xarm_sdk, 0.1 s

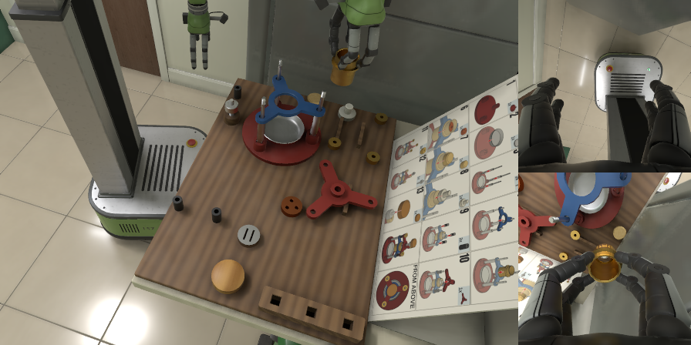R 548 -296 1045, 2 -1 -100, -20 98 -1, 27, tips 19 -21 145, 18 22 145, -18 23 146, -18 -22 146. L 208 161 696, 0 0 -100, 0 -100 0, 126, tips 18 74 147, 18 -74 147, -18 -74 147, -18 74 147. Base. Camera 330 -929 1526, 6 58 -81, 100 -2 6
right.set_servo_cartesian([548.5, -295.7, 1045.2, -179.4, 1.0, -168.7])
right.set_gripper_position(181)
right.move_thumb(19.1, -21.2, 145.3)
right.move_index(18.4, 21.6, 145.3)
right.move_middle(-18.4, 22.8, 145.6)
right.move_ring(-18.4, -22.4, 145.7)
left.set_servo_cartesian([208.0, 161.2, 695.7, 179.9, 0.1, 0.0])
left.set_gripper_position(850)
left.move_thumb(18.4, 74.0, 146.6)
left.move_index(18.4, -74.1, 146.5)
left.move_middle(-18.4, -74.0, 146.6)
left.move_ring(-18.4, 74.1, 146.5)
base.move(0.0, 0.0, 0.0)

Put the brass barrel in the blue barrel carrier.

right.set_servo_cartesian([486.7, -308.1, 1056.7, -180.0, 0.0, -168.7])
right.set_gripper_position(82)
right.move_thumb(18.8, -7.9, 140.5)
right.move_index(18.4, 3.0, 138.3)
right.move_middle(-18.4, 0.2, 136.8)
right.move_ring(-18.4, -0.8, 137.7)
left.set_servo_cartesian([207.9, 160.8, 695.9, 180.0, 0.1, 0.0])
base.move(0.1, 0.0, 0.0)
